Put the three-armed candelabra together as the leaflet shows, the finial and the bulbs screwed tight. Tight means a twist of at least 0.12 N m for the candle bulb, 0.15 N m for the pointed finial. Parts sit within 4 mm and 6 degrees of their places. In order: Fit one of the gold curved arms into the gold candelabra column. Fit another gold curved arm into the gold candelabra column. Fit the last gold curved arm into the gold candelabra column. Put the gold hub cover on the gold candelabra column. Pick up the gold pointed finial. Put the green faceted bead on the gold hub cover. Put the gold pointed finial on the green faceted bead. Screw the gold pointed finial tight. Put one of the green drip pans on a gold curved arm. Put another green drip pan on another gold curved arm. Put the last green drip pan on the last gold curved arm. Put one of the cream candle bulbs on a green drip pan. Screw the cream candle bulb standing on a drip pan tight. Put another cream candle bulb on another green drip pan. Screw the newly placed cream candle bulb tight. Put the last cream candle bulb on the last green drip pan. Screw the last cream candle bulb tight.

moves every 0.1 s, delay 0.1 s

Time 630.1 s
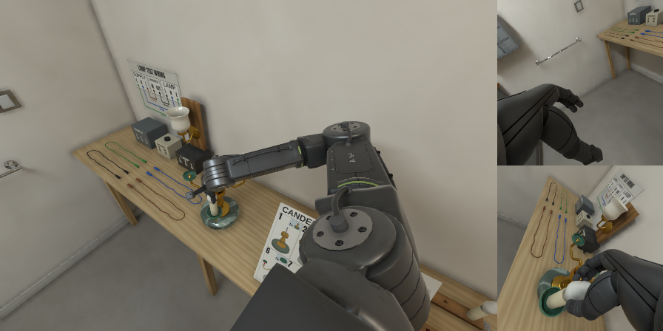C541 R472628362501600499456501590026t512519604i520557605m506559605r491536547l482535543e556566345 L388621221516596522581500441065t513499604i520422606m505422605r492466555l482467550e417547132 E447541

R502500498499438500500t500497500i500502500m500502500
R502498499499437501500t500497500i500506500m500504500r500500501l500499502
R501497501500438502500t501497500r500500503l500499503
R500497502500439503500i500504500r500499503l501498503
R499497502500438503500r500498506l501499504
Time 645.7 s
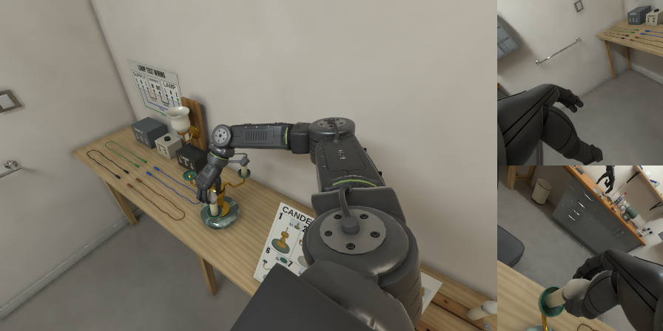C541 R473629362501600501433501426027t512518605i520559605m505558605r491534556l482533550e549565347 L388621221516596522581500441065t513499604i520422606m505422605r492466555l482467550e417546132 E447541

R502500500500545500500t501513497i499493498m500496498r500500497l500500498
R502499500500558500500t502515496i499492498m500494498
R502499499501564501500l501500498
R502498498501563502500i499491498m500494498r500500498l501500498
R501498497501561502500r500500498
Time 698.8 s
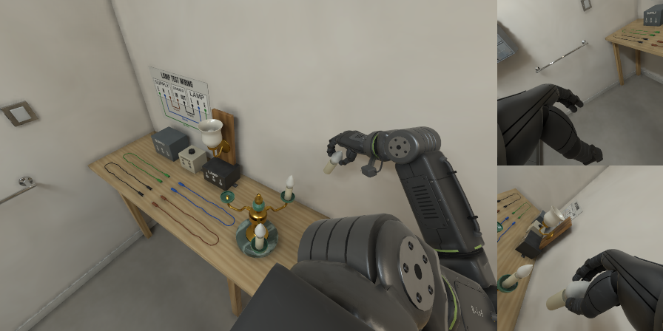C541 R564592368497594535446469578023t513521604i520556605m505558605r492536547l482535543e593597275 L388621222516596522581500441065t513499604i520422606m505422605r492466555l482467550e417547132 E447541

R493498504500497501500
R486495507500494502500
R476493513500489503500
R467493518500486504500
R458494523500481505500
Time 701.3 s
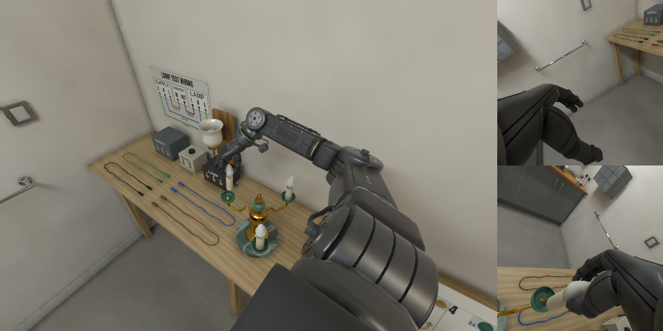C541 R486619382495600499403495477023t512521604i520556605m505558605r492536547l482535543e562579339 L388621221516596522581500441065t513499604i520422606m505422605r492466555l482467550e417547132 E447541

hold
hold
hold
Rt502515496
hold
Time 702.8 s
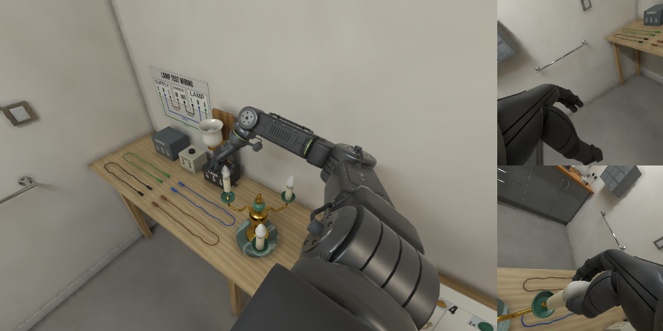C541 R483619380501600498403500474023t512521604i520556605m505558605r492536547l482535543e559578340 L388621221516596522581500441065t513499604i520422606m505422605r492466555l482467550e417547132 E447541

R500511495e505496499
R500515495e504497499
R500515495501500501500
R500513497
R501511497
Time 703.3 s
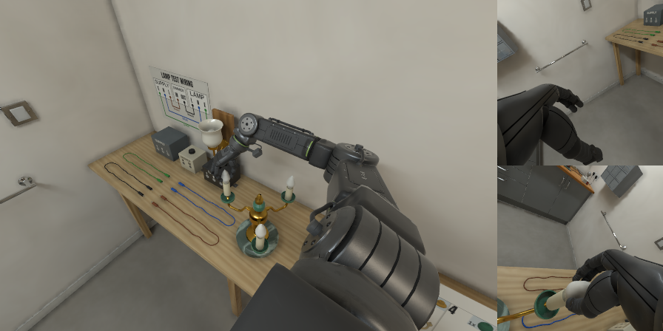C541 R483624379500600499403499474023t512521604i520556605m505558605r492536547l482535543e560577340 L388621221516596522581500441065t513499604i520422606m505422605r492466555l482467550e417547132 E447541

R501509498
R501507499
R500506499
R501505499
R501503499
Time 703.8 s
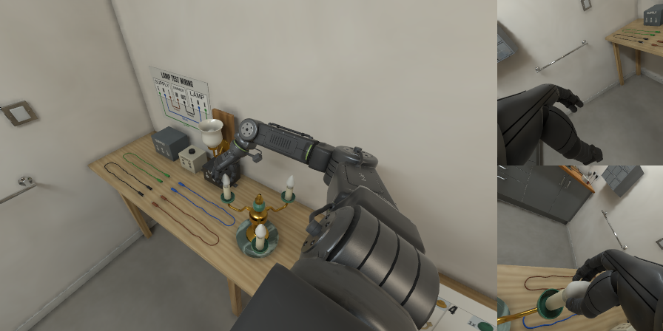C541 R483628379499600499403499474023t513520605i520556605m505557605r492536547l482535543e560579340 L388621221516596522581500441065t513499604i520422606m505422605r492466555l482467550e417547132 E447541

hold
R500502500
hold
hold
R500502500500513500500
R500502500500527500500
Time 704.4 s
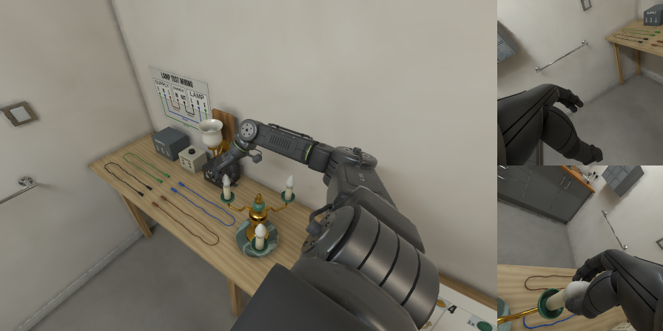C541 R482628379499600499403499474023t513520605i520555605m505557604r492536547l482535543e559579340 L388621221516596522581500441065t513499604i520422606m505422605r492466555l482467550e417547132 E447541

R501503500500544499500
R501503499500555500500
R500503498500560501500
R499503497500562502500
R499503498500563502500
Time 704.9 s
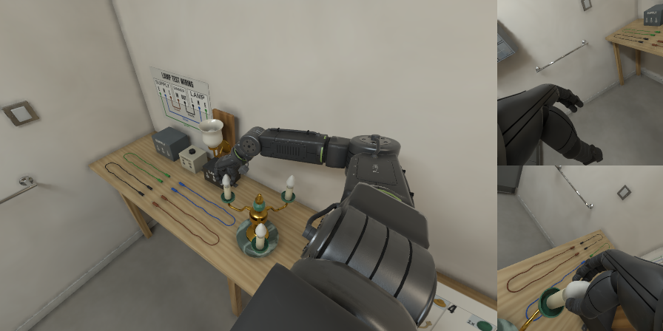C541 R483628380501600499408501538023t512521604i520556605m505558604r492536547l482535543e568570339 L388621222516596522581500441065t513499604i520422606m505422605r492466555l482467550e417547133 E447541

R499502499501564502500
R500502500502562502500t505515496i499493498
R500501499502555501500
R500501499501539501500e479531498
hold
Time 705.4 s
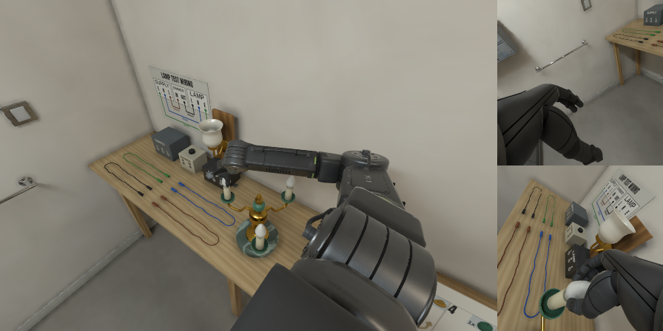C541 R482628379499600500465499594023t512521604i520556605m505559605r492536547l482535543e565579337 L388621221516596522581500441065t513499604i520422606m505422605r492466555l482467550e417547132 E447541

hold
hold
hold
R500502498500501500500
hold
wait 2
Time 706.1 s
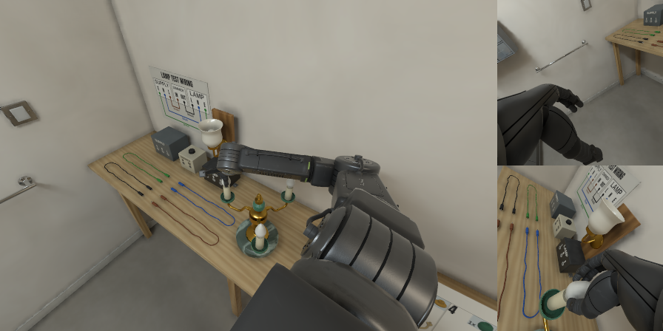C541 R482628379498600501477499597023t511521604i520556605m505559605r492536547l482535543e562583337 L388621221516596522581500441065t513499604i520422606m505422605r492466555l482467550e417547132 E447541

R501502498500494500500t503508499i499496499m500495499
R501502498500486499500t500501500i500499500m500499500
R501502498500469499500t500499500i500501500m500501500
R501502498499454499500t500499500i500501500m500502500
R502502498499442500500t500498500i500502500m500502500
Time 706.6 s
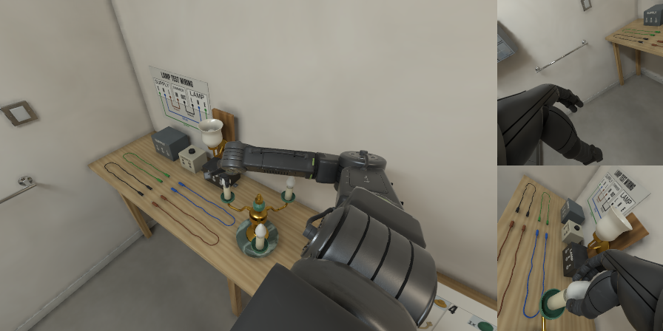C541 R482628379499600500458499591027t512520604i520558605m504561605r492536547l482535543e565580337 L388621221516596522581500441065t513499604i520422606m505422605r492466555l482467550e417547132 E447541

R503499499499438501500t500497500i500503500m500502500
R503497501500437502500t500495500i500505500m500504500r500499502l500499501
R503496503501439502500i500505500r500499503l500498504
R501496504501438503500t501497500m501501500r500497504l500499503
R500497502500437503500m501500500r500499505l501499503
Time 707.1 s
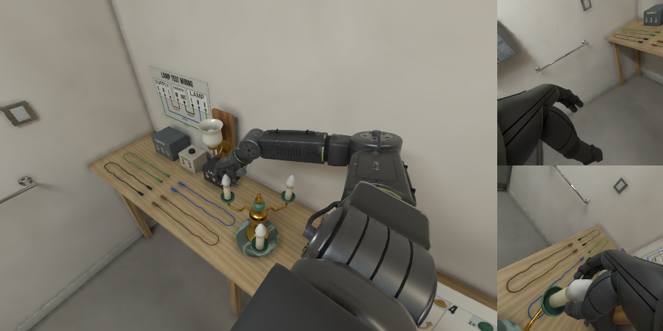C541 R483629379502600499404502529036t512515604i520563605m505565605r492535549l482533545e569568339 L388621221516596522581500441065t513499604i520422606m505422605r492466555l482467550e417547132 E447541

R499498500499440503500i500501500l501500504
R499498498499447502500r500501503
R499498498500463501500r500500502l500500503e470513507
hold
Rr500500501
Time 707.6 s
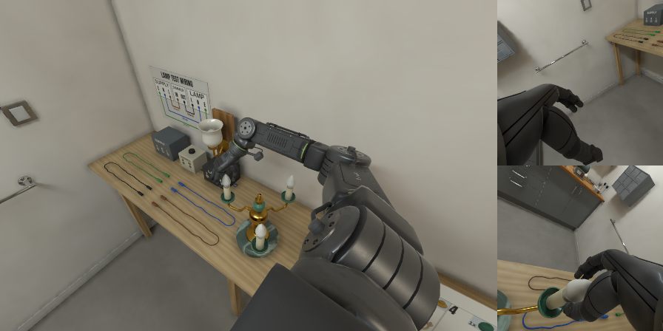C541 R483628379499600499409499459037t512514604i520564605m505564605r492534555l482533550e557579340 L388621221516596522581500441065t513499604i520422606m505422605r492466555l482467550e417547131 E447541

Rr500500501
R501499499500499500500
hold
hold
R501500499
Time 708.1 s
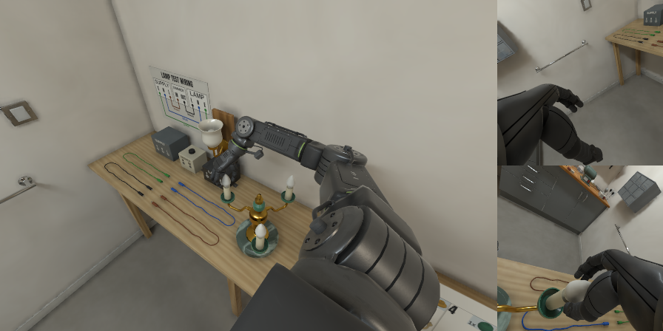C541 R482628379500600499411499455037t512514604i520564605m505564605r492534556l482533550e555579341 L388621221516596522581500441065t513499604i520422606m505422605r492466555l482467550e417547132 E447541

R501500499t500505500i500496500m500496500
hold
R501500500500501500500t500505500i500496500m500495500e499496502
Rt500499500i500496500m500496500e500494502
Ri500496500m500496500
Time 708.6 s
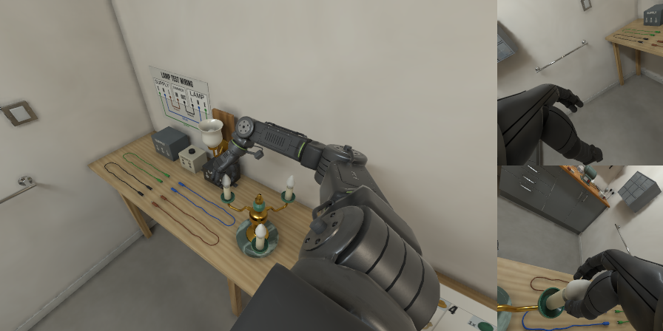C541 R483629379500600499411499455030t512518604i520561605m505561605r492534556l482533550e555579341 L388621221516596522581500441065t513499604i520422606m505422605r492466555l482467550e417547132 E447541

R500499499500501500500i500496500m500496500
R501499499500506500500i500498500m500495500
R501499499500516500500t501505500m500499500
R502500499500530500500t501511498i499497499m500497498r500500498l500500498
R502500500500545500500t501517496i499494498m499494497
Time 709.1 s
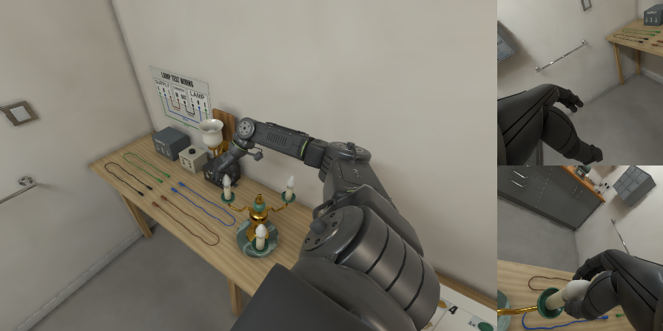C541 R483629379500600499408499461028t512516605i520557605m506557606r492534556l482533550e557577341 L388621221516596522581500441065t513499604i520422606m505422605r492466555l482467550e418547132 E447541

R502499499501555500500t501514497r500500497l501500498
R500498498501560501500t502513497i499491498m499492497l501500498
R500498497501560502500r500500498
R499498497500560503500r500500498l500500498
R499498497500560503500r500500498l500500498
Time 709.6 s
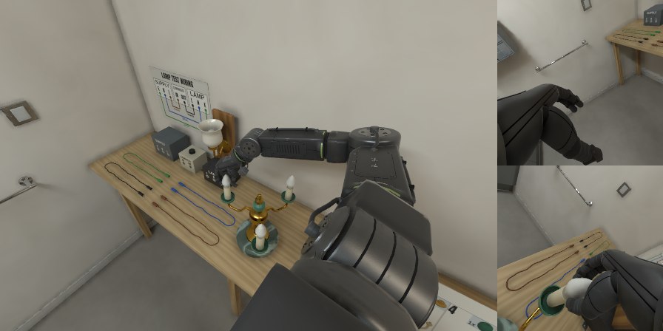C541 R483629380502600499408502540023t512521604i520557605m504557605r492534552l483533547e568566340 L388621221516596522581500441065t513499604i520422606m505422605r492466555l482467550e417547132 E447541

R499498498501562502500
R499497499502562502500r500500498l500500498
R499497499503558501500
R499497499502549501500e475535501
R499497499502532500500m501492498r500501498l500501499
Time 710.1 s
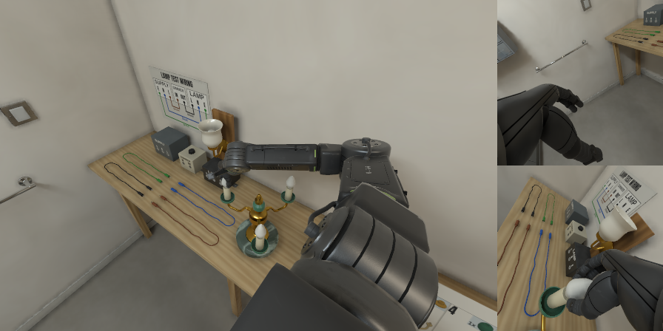C541 R483629379499600499466500594023t511521604i520557605m504556605r492534549l482533544e565573339 L388621221516596522581500441065t513499604i520422606m505422605r492466555l482467550e417547132 E447541

R499497499501517500500
hold
hold
hold
R499497498501493500500t503511497i499493498m500493497r499501500
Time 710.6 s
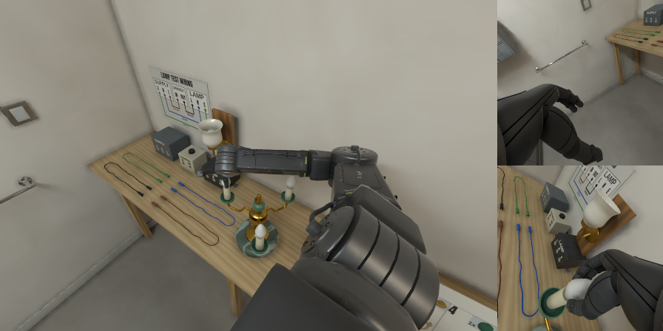C541 R482629379499600500487500599023t511520604i520556605m505556605r492535548l482534543e561578339 L388621221516596522581500441065t513499604i520422606m505422605r492466555l482467550e417547131 E447541

R499497498501484500500t502505499i499497499m500497499r500501500
R500497498500465500500t500499500i500501500m500501500r500499500
R500498498500448500500r500499500
R500498498500438500500t500498500i500502500m500502500
R501498499500435500500t500498500i500502500m500502500
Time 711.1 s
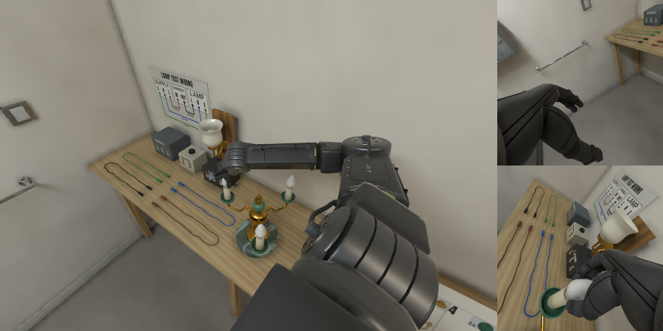C541 R482629379500600499449500586026t511519604i520558605m505558606r492534548l482534543e565571339 L388621221516596522581500441065t513499604i520422606m505422605r492466555l482467550e417547132 E447541

R502497501500437501500t500496500i500504500m500503500
R502497503501439502500t501496500i500506500m500506499r500500503l500499502
R501497504501438502500r500499503l500499504
R500498502500434502500m500503500r500500506
R499497500499432502500
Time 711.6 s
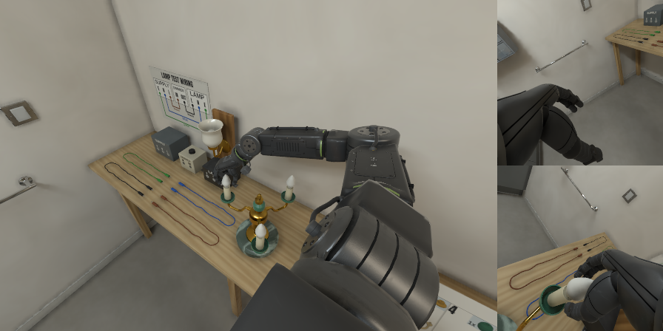C541 R483629379502600499403502525036t512515604i520564605m505565605r492534550l482533545e567566340 L388621221516596522581500441065t513499604i520422606m505422605r492466555l482467550e417547132 E447541

R499497498499435503500l500500501e455533509
R499497497499447502500t501500501m500499500r500500502l500500501e457519511
R499498497499466501500l500500501
Rl500500501
Rl501500501
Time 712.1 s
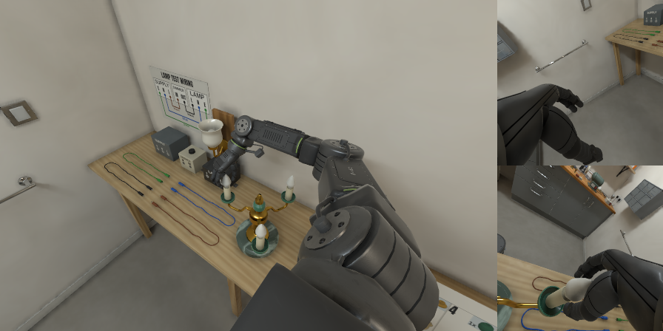C541 R483629380500600499416499446038t512514605i520565605m505565605r492534555l482533548e554576343 L388621221516596522581500441065t513499604i520422606m505422605r492466555l482467550e418547131 E447541

R501499498500498500500l501500502
hold
hold
Rt500502500i500499500m500498500
R500499500t500506500i500495500m500495500e499497501
Rm500495500e499494502
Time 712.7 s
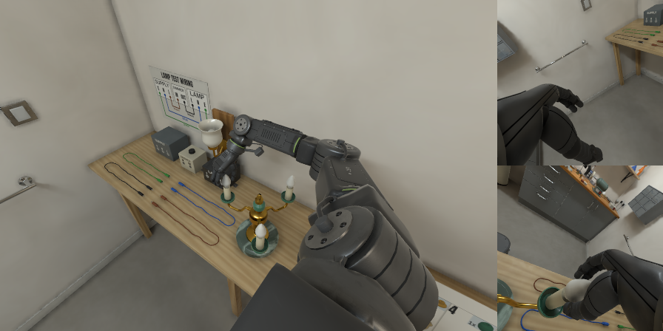C541 R483629379500600499418499443037t513515605i520564605m505564605r492534555l482533550e552577343 L388621221516596522581500441065t513499604i520422606m505422605r492466555l482467550e417547132 E447541

R501499500500501500500t500506500i500495500m500495500
Rt500500499i500495500m500495500
R501500499500503500500i500495500m500495500e503494501
R501499499500513500500t500503500i500499500m500499500
R501499499500526500500t501510499i500499500m500499499l500500499
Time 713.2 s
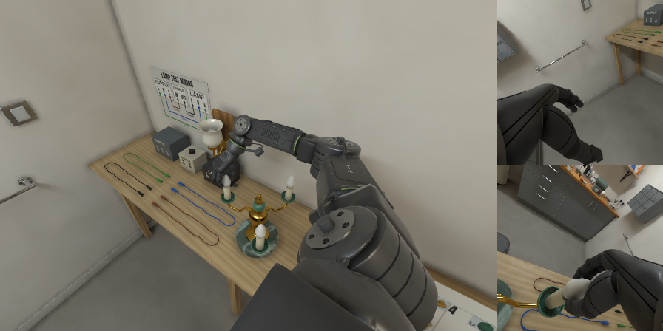C541 R482629380500600499417499444027t513518605i520559605m505558606r492534555l482533550e552575344 L388621221516596522581500441065t513499604i520422606m505422605r492466555l482467550e417547132 E447541

R502499499500543500500t501516497i499497499m500497498r500500498l500500498
R502500499500555500500t502518495i499493498m500494497
R502499498500560500500r500500497l501500498
R501498497500560501500t503515496i499491498m500492498l501500498
R499498496501559502500i498490498r500500498
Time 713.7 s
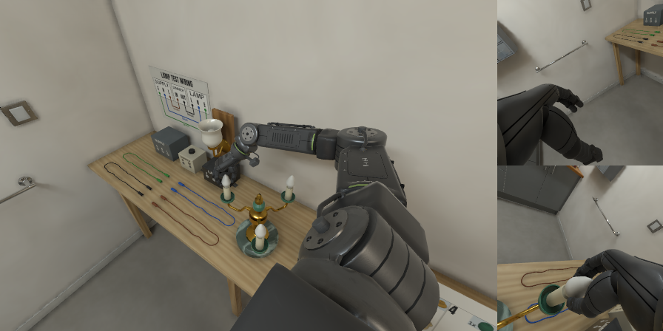C541 R483629380502600499400501498023t512523604i520559605m505557605r492534553l482533548e563566342 L388621221516596522581500441065t513499604i520422606m505422605r492466555l482467550e417546132 E447541

R499498496501557502500r500500498l500500498
R498498497501558502500r500500498l500500498
R499498498501562502500
R498497498502564502500t505514496r500500498l500500498e485521504
R498497499503561502500
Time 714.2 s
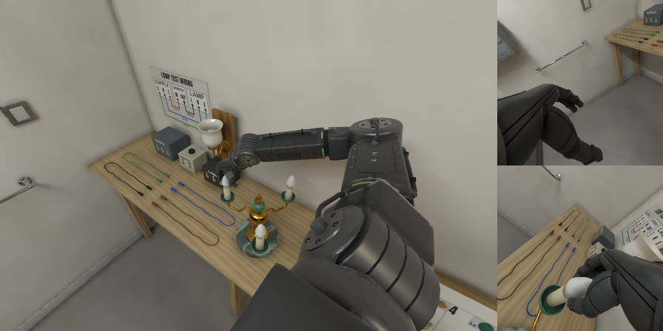C541 R483629379501600498430502571022t511522604i520558605m505557605r492533550l482533545e567562340 L388621221516596522581500441065t513499604i520422606m505422605r492466555l482467550e417547131 E447541

R498497499503552501500
R498497499502534501500r500501499l500501499
R498497499502518500500
hold
hold
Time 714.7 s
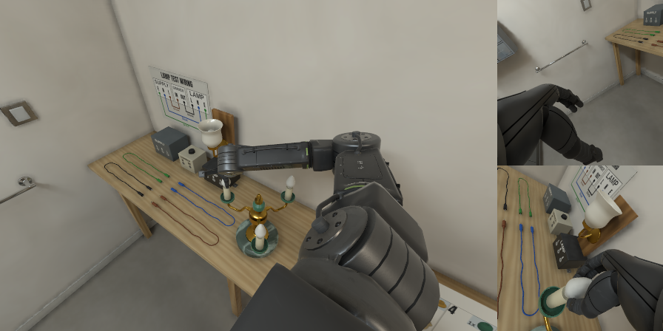C541 R483630379498600500486500599023t511521604i520557605m505556605r492534548l482534543e561571342 L388621221516596522581500441065t513499604i520422606m505422605r492466555l482467550e417547132 E447541

Rt505516496i499492498r499501499l500501499
Rt505514497i499493498m500494498
R499497499500495500500t502506499i500497499m500497499r500500499
R499497499500488500500t500499500i500501500m500501500r501499501l500499501
R499498499500471500500
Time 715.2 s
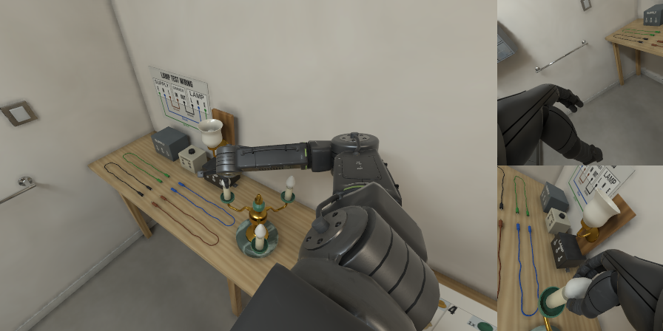C541 R483630379499600500485499599024t511521604i520558605m505556605r492535547l482535543e560571342 L388621221516596522581500441065t513499604i520422606m505422605r492466555l482467550e417547131 E447541

R499498499500453500500t500499500i500502500m500502500r500500501
R500499499500441500500t500499500i500502500m500502500
R502498499500437500500t500497500i500504500m500503500
R503498501500438501500t501494500i500505500m500507499r500500503l500500502
R502497503501441502500t501495500l500500503
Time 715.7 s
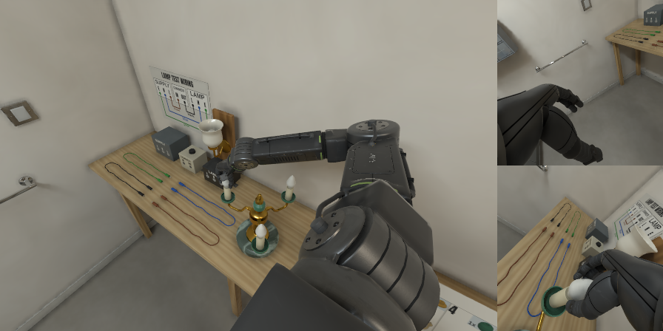C541 R483630379501600498426502568031t511518604i520562606m505561606r492534549l482534544e567563341 L388621221516596522581500441065t513499604i520422606m505422605r492466555l482467550e417547132 E447541

R500497504501443502500t501497500m500503500l500499502
R499497503501440502500r500500502l501498503
R498497501500435502500t501500500m500499500l501499503
R498497499499435503500r500500502
R498497499499439503500e457528510
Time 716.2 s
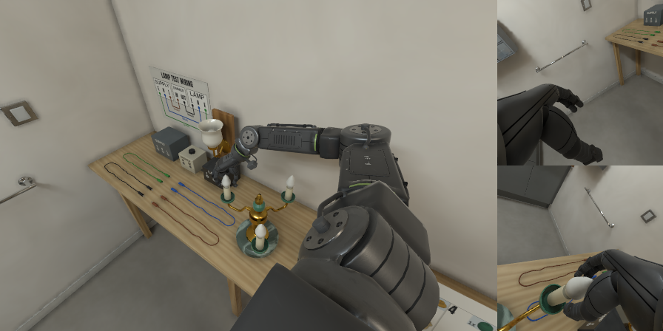C541 R483630380502600500400502490038t512514604i520565606m505565605r492534552l482532548e564566342 L388621221516596522581500441065t513499604i520422606m505422605r492466555l482467550e417547132 E447541

R499498498499455502500r499500502l500500501
R500498498500473501500l500500501
Rr500500502
hold
hold
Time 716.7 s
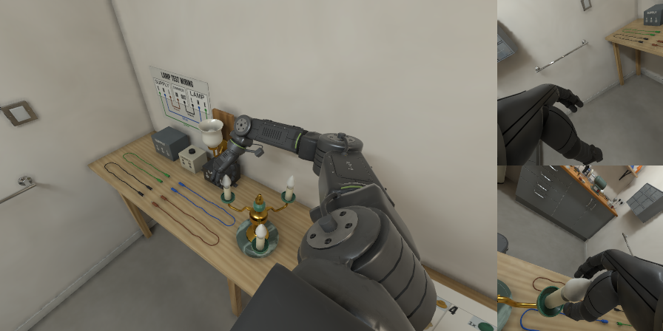C541 R483629380499600499417499445038t513514604i520565606m505565605r492534555l482533550e553573344 L388621221516596522581500441065t513499604i520422606m505422605r492466555l482467550e418547131 E447541

hold
Rt500504500i500496500m500496500
R500500499t500505500i500495500m500495500
Rt500505500i500495500
R501500498500501500500t500504500i500494500m500495500
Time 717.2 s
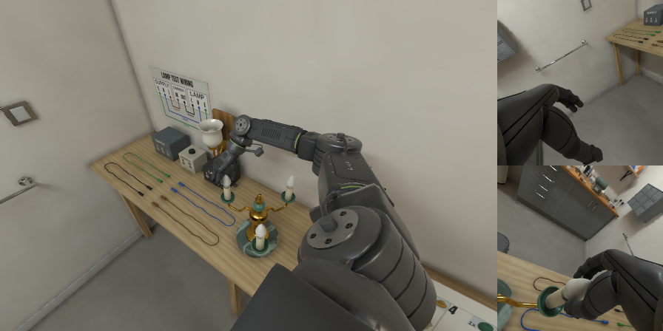C541 R483629380500600499417499444031t513517604i520561606m505561605r492534555l482533550e552573344 L388621221516596522581500441065t513499604i520422606m505422605r492466555l482467550e417547132 E447541

Rt500499500i500494500m500495500
R501499499500503500500i500494500m500495500
R501499499500513500500t500501500i500498500m501500500
R501499499500527500500t501508499i500496499m500498499r500500499
R502500500500545500500t501514497i499494498m500496498r500500497l500500498
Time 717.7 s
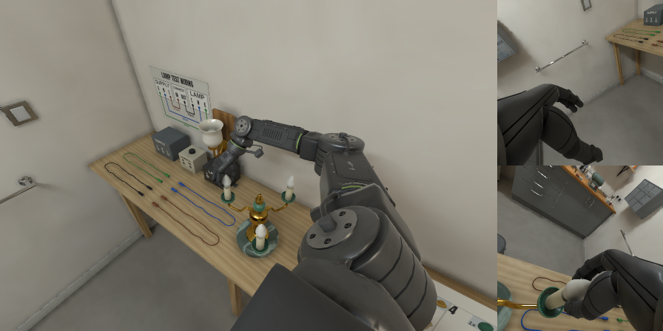C541 R483629379500600499413500451027t512517605i520557606m506557605r492534555l482533550e554573344 L388621221516596522581500441065t513499604i520422606m505422605r492466555l482467550e418547132 E447541

R502500500500558500500t502516496i499492497m499493497l501500498
R502499499500563501500
R501498498500562501500i498490497m500492498r500500498l501500498
R500498497501559502500i498489497r500500498
R499498497501558502500r500500498l500500498
